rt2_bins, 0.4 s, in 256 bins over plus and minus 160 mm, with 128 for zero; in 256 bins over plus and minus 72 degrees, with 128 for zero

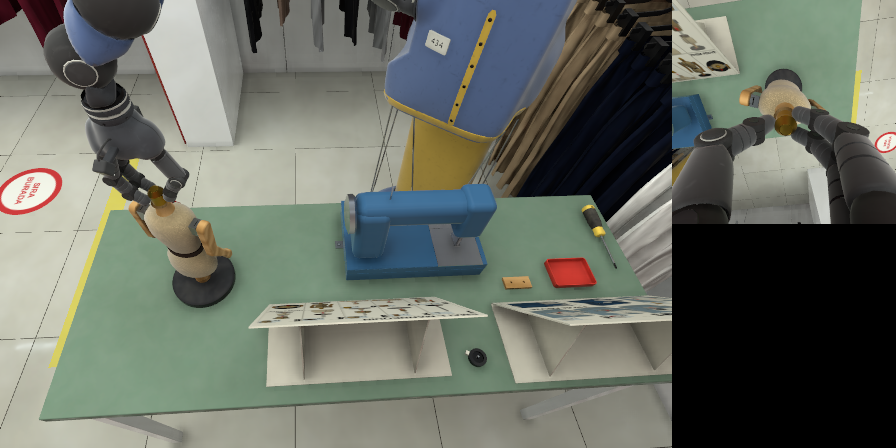R 898 -268 360, 0 -1 -100, 45 -89 1, 20, tips 0 -23 177, 15 20 178, -15 20 179. Base. Camera 1094 238 904, -49 -30 -82, -55 83 3

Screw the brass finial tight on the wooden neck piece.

0 129 128 127 128 127 60 253 128 148 120 128 115 122 128 114 121 128 128 128
